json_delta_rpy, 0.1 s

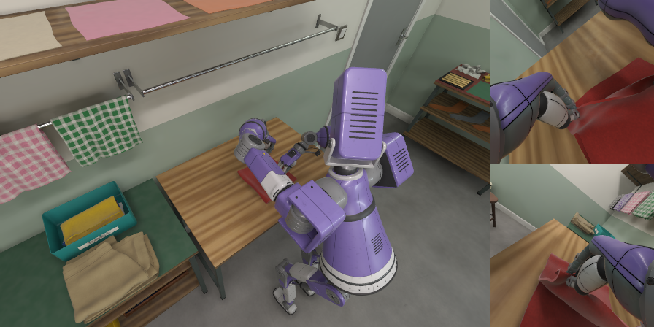R 377 -70 87, -1 30 -96, -1 96 30, 0, tips 14 44 122, 22 56 126, 4 56 126, -12 49 121. L 544 -91 86, 0 21 -98, -1 98 21, 0, tips 19 -49 121, 20 -58 126, 4 -48 121, -13 -51 121. Base. Camera -122 562 1052, 52 -40 -75, -59 -81 2

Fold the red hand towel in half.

{"right": {"position": {"x": 0.6, "y": -7.3, "z": -7.5}, "rotation": {"roll": 0.4, "pitch": 0.0, "yaw": 0.0}}, "left": {"position": {"x": 0.3, "y": -8.2, "z": -7.2}}}
